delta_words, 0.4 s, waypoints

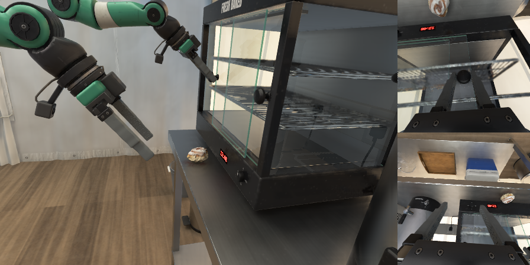R -89 176 403, 63 77 13, -20 0 98, 80. L 44 88 758, 69 69 20, -27 -1 96, 34. Camera 1237, 2 35 94, 100 -7 0

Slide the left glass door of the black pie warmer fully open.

R right 1 up 1 tipaway 0 L right 6 up 1 near 17 tipnear 1 cw 1 tipright 1 close 12
